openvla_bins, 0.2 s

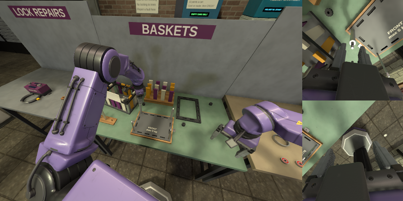R 326 195 444, 0 70 71, 68 52 -52, 94. L -85 -3 748, 0 70 71, 32 67 -67, 32. Base. Camera 1505, 0 -71 -71

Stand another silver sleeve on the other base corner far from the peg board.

128 128 128 128 128 128 255 121 124 114 128 128 128 108 128 128 128
